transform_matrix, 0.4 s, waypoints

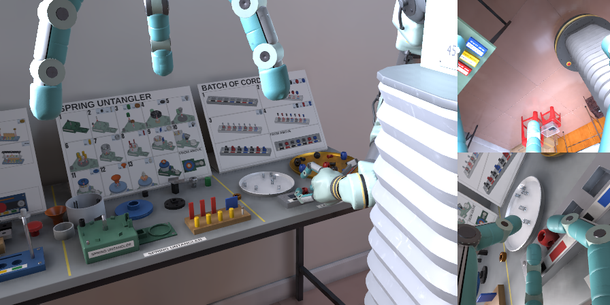R 190 -485 45, 26 -91 -31, -8 30 -95, 33, tips 0 -23 147, 21 13 147, -21 13 147. L 538 261 496, 0 0 -100, 0 -100 0, 142, tips 0 82 147, 71 -41 147, -71 -41 147. Base. Camera 536 581 553, -12 -93 -34, -99 15 -5
right matrix: -0.962 -0.083 0.262 0.190 -0.275 0.303 -0.913 -0.485 -0.003 -0.949 -0.314 0.045; gripper: 0.033; thumb: 0.000 -0.023 0.147; index: 0.021 0.013 0.147; middle: -0.021 0.013 0.147
left matrix: 1.000 0.000 -0.002 0.538 0.000 -1.000 0.000 0.261 -0.002 0.000 -1.000 0.496; gripper: 0.142; thumb: 0.000 0.082 0.147; index: 0.071 -0.041 0.147; middle: -0.071 -0.041 0.147
base: 0.000 0.000 0.000

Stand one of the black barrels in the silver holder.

right matrix: -0.964 -0.084 0.252 0.183 -0.265 0.385 -0.884 -0.496 -0.023 -0.919 -0.393 0.069; gripper: 0.031; index: 0.020 0.012 0.147; middle: -0.021 0.013 0.146
left matrix: 1.000 0.000 -0.002 0.538 0.000 -1.000 -0.001 0.261 -0.002 0.001 -1.000 0.497
base: 0.000 0.000 0.001
